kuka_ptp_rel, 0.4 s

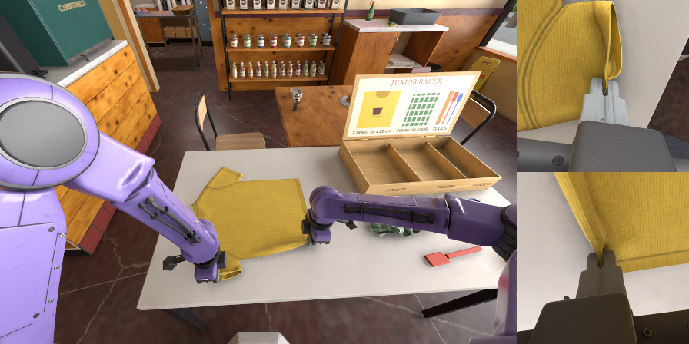R joints 93 50 66 115 -73 -83 -3, 428 -177 21, -1 0 -100, 100 5 -1, 4. L joints 139 -5 21 132 -40 -16 -20, 326 130 22, -3 0 -100, -100 -5 3, 3. Torso joints 696. Base. Head 0 46. Camera 131 -1 654, 70 0 -72, 0 -100 0

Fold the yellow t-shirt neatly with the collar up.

R: PTP_REL {A1 1.13, A2 2.08, A3 -1.51, A4 4.42, A5 1.54, A6 -0.90, A7 1.85}
R: GRIP(0.0)
L: PTP_REL {A1 -1.16, A2 4.24, A3 1.90, A4 1.78, A5 2.32, A6 -4.90, A7 -0.36}
L: GRIP(0.9)
